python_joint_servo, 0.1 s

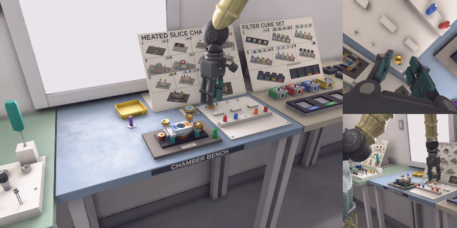R joints 146 34 -14 116 -44 -28 25, 584 -513 49, 0 0 -100, 28 96 0, 44. Torso joints 601. Base. Camera 298 285 440, 44 -76 -48, -87 -49 -2
arm.servo_j([2.546, 0.601, -0.239, 2.018, -0.772, -0.481, 0.432])
arm.gripper.move(0.044)
torso.move(0.601)
base.move(0.000, 0.000, 0.000)

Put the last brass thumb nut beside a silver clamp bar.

arm.servo_j([2.539, 0.598, -0.240, 2.016, -0.771, -0.474, 0.437])
